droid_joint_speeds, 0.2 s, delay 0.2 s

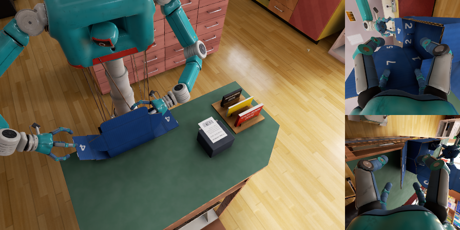R joints 30 64 -36 88 114 -74 -37, 427 -312 100, -5 71 -71, 66 55 50, 80, tips 0 -47 123, 47 0 123, 0 46 123, -46 0 123. L joints 28 26 -41 90 105 -44 -28, 430 -8 103, 8 -97 -23, -69 11 -71, 94, tips 0 54 123, 54 0 123, 0 -54 123, -53 0 124. Torso joints 560. Base. Camera 1003 -132 918, -53 26 -81, 43 90 1

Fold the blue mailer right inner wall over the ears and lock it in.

[-0.15, -0.05, 0.01, -0.22, -0.01, 0.00, -0.30, 0.36, 0.000, 0.000, 0.000, 0.000, 0.000, 0.000, 0.000, 0.000, 0.000, 0.000, 0.000, 0.000, 0.00, 0.00, 0.00, 0.00, 0.01, 0.00, -0.01, 0.23, 0.000, 0.000, 0.000, 0.000, 0.000, 0.000, 0.000, 0.000, 0.000, 0.000, 0.000, 0.000, 0.000, 0.000, 0.000, 0.00]
